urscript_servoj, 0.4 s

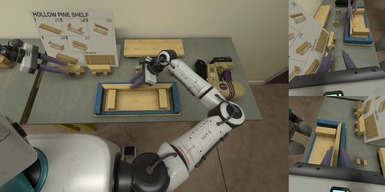R joints 69 60 -73 100 -69 69 -58, 457 -179 101, -1 60 -80, 100 -1 -2, 33. L joints 96 58 -102 93 -53 54 -55, 527 172 155, 15 -65 -74, -97 -23 0, 45. Torso joints 342. Base. Camera 99 -227 738, 41 -2 -91, -3 -100 1
servoj([1.1979, 1.0551, -1.2706, 1.7370, -1.2087, 1.2079, -1.0048]) # right
rq_move(189) # right
servoj([1.6794, 1.0111, -1.7830, 1.6228, -0.9275, 0.9472, -0.9621]) # left
rq_move(165) # left
set_torso([0.342])
set_base([0.000, 0.000, 0.0000])

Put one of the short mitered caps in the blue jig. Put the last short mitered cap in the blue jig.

servoj([1.3096, 0.8430, -1.3048, 1.6170, -1.2434, 1.2191, -0.8887]) # right
rq_move(156) # right
servoj([1.6068, 0.9300, -1.7400, 1.4406, -0.8488, 1.0280, -1.1438]) # left
set_torso([0.341])
